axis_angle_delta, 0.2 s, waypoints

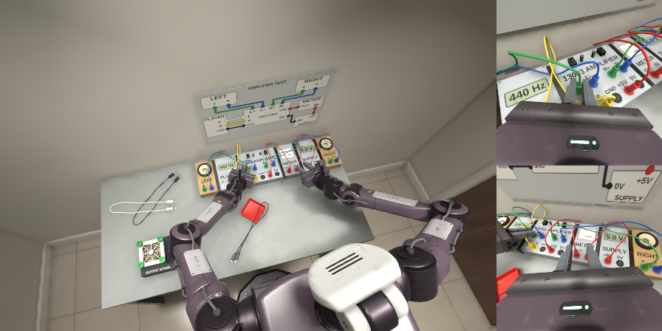R 571 -207 969, 81 22 -55, 26 -97 0, 27. L 666 16 871, 71 -45 -55, -54 -84 -1, 11. Base. Camera 96 163 2067, 44 -12 -89, -25 -97 0

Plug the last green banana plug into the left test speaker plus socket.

right position: 0.2 0.0 -0.1; rotation: -0.51 0.86 0.02 0.2
left position: 0.0 0.0 -1.2; rotation: 0.12 0.93 0.33 0.5; gripper: 0.0
base: 0.0 0.0 0.0
